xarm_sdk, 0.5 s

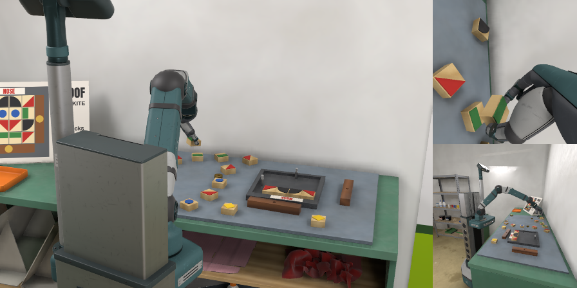R 702 294 96, 36 -24 -90, 57 82 1, 22, tips 16 21 124, 15 71 125, 7 44 63. Base. Camera -1081 -833 821, 82 47 -33, 51 -86 2
arm.set_servo_cartesian([702.1, 293.5, 96.2, 179.6, 25.9, 145.0])
arm.set_gripper_position(194)
arm.move_thumb(15.5, 20.8, 124.2)
arm.move_index(15.3, 70.8, 125.3)
arm.move_middle(6.7, 44.4, 63.4)
base.move(0.0, 0.0, 0.0)

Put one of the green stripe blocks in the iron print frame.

arm.set_servo_cartesian([688.4, 144.7, 96.0, 179.5, 25.7, 133.4])
arm.set_gripper_position(61)
arm.move_thumb(15.8, 31.5, 122.3)
arm.move_index(16.5, 60.4, 123.3)
arm.move_middle(6.7, 44.5, 63.3)
base.move(0.1, 0.0, 0.0)
